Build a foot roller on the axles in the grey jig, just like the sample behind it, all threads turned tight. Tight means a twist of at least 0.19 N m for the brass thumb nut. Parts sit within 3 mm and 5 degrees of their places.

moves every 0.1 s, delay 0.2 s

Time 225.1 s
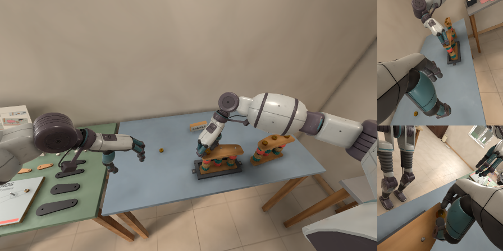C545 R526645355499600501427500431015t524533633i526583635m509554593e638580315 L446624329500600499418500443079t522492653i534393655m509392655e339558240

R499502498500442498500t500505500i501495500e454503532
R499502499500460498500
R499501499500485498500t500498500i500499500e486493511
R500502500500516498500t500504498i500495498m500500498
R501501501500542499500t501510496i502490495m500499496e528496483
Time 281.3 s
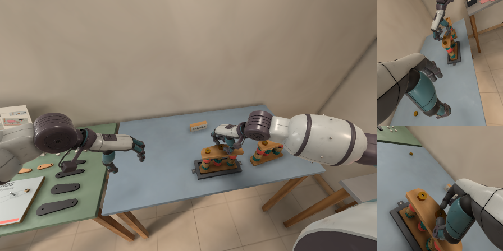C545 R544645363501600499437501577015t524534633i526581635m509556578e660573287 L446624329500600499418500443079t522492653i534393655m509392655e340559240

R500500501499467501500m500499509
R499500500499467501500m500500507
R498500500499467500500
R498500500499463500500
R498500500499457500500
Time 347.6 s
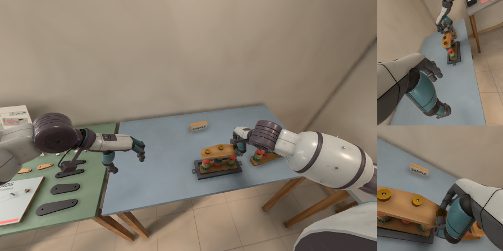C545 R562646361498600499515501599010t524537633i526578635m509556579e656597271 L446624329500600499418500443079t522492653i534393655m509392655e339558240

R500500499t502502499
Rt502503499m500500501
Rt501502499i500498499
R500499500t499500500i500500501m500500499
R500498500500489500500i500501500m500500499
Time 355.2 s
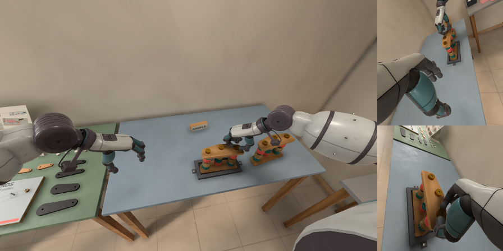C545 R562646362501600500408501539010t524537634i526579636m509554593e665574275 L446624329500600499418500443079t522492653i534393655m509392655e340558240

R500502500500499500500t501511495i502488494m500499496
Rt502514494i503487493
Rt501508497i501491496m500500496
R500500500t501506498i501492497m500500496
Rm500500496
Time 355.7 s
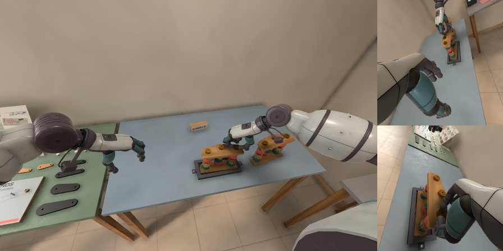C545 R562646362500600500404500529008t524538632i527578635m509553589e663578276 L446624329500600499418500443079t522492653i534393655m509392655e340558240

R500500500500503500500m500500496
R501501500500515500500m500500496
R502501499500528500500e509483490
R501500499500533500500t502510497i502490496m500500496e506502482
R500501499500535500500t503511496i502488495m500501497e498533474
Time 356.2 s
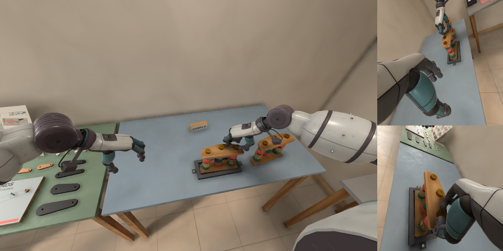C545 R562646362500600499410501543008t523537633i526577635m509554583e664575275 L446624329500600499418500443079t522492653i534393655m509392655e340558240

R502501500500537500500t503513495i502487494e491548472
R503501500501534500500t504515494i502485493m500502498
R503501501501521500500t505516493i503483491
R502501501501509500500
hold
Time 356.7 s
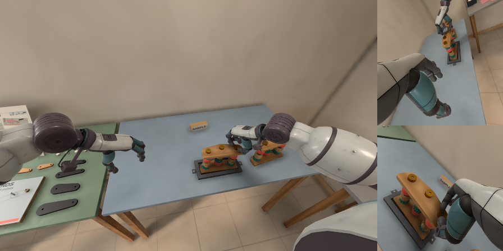C545 R562646362499600499449500586009t520537632i526577636m509556579e663589265 L446624329500600499418500443079t522492653i534393655m509392655e340558240

R503502501500501499500
hold
hold
Rt505512496i502488494
Rt501503499i500496498
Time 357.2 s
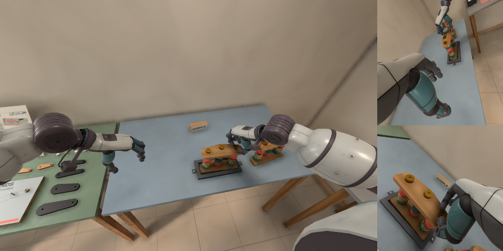C545 R562646362500600500452500588009t520537632i527577636m509556578e662592264 L446624329500600499418500443079t522492653i534393655m509392655e340558240

Rt500499500i500501500
hold
Rt500498500i500501500
Ri500501500
Rt500496501i500503500
Rt501495501i498507500m500499505
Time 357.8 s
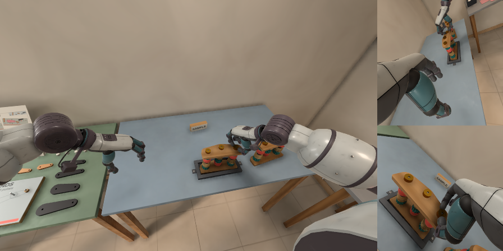C545 R562646362500600500453500588011t520536632i527579636m509556578e661592264 L446624329500600499418500443079t522492653i534393655m509392655e340558240

Rt502497501m500499507
R500500500t503499500i498506499m500500507
Rm500500508
Rt502500500i500501499m500500507
Ri500498500m500499506
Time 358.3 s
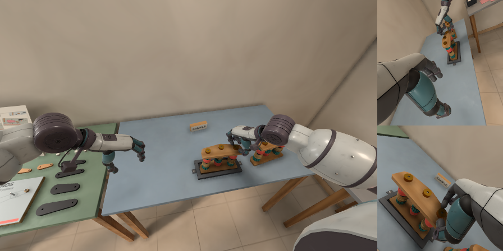C545 R562646362500600499453500588019t522531633i525586635m509555585e661592264 L446624329500600499418500443079t522492653i534393655m509392655e340558240

hold
R501496500t501496500i500502500
R503483502500498500500t500493500i499506500
R507471504500493500500t498490505i498509505
R517470510500484500500t496490510i498506508
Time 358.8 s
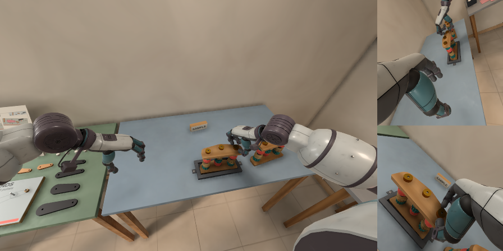C545 R562646362500600499453500588019t524531633i525586635m509554592e662591264 L446624329500600499418500443079t522492653i534393655m509392655e340558240

R527475516499476500500t498493509e517442510
R531476520499473500500t497497505i499504505e512450510
R531479520500473501500t500499501e506465509
R530481519500474501500e501479511
R529483517499474500500t501500500e499482515
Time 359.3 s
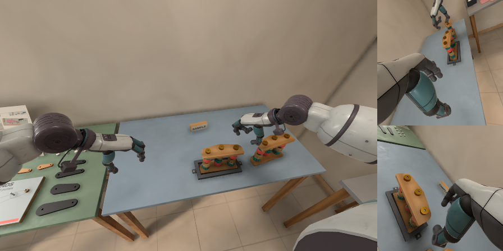C545 R573632368501600499428501569036t521518643i523596643m509554592e669568268 L446624329500600499418500443079t522492653i534393655m509392655e340558240

R527483516499476500500t501499500e497489516
R524485515500479500500e494504515
R516491509500486500500
R507497503
hold
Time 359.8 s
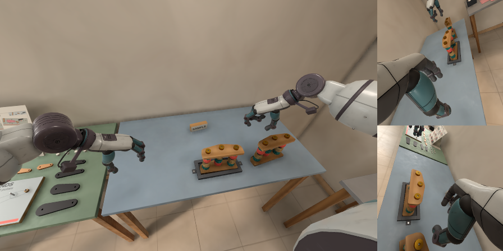C545 R587622376500600500405500530038t522518643i522598645m509554592e668561275 L446623329500600499418500443079t522492653i534393655m509392655e340558240

hold
hold
hold
R500501500
hold
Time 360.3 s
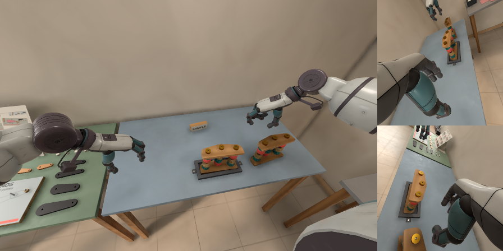C545 R589621377500600500403500526039t522517643i522598645m509554592e667563276 L446624329500600499418500443079t522492653i534393655m509392655e340558240

hold
hold
hold
hold
hold
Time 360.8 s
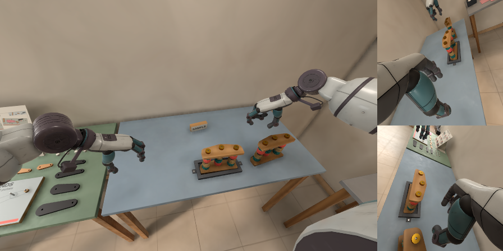C545 R589621377500600500403500526039t522517643i522598645m509554592e667563276 L446624329500600499418500443079t522492653i534393655m509392655e340558240

hold
hold
hold
hold
hold
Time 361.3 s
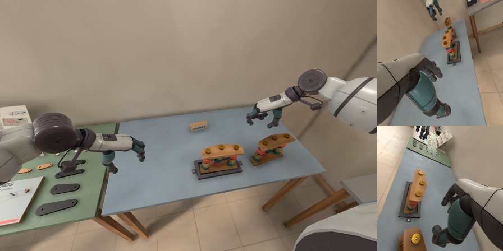C545 R589621377500600500403500526039t522517643i522598645m509554592e667563276 L446624329500600499418500443079t522492653i534393655m509392655e340558240

done
